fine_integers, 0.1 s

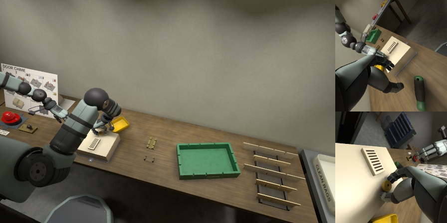R 438 -136 82, 0 1 -100, -35 94 1, 37, tips 13 14 104, 19 64 105, 5 64 105, -8 34 56. L 399 59 148, -2 2 -100, 2 100 2, 47, tips 13 -9 104, 20 -69 105, 5 -69 105, -8 -34 55. Base. Camera -93 -661 972, 67 14 -72, 26 -97 5
43808,-13648,8214,-5587,30850,122,3727,1257,1441,10417,1946,6446,10532,525,6411,10546,-827,3355,5574,39945,5903,14842,-270,-31228,-318,4718,1254,-944,10414,1977,-6909,10525,536,-6934,10504,-825,-3358,5543,0,0,0

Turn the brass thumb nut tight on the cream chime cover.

43638,-13685,8139,-12903,28624,21,3749,1269,1489,10420,1967,6492,10526,528,6491,10553,-887,3418,5527,39896,5920,14860,-272,-31228,-307,4732,1244,-966,10414,1999,-6941,10526,539,-6947,10514,-822,-3354,5496,3,-17,1
